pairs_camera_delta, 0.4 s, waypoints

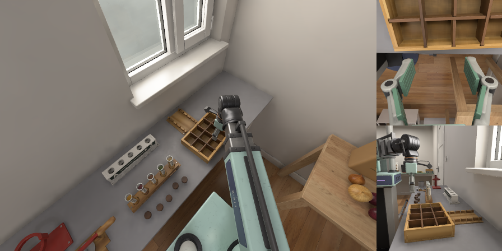R 160 39 786, 0 55 84, 64 -64 42, 70. Base. Head 44 57. Camera 856, 0 -55 -84

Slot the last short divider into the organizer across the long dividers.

done
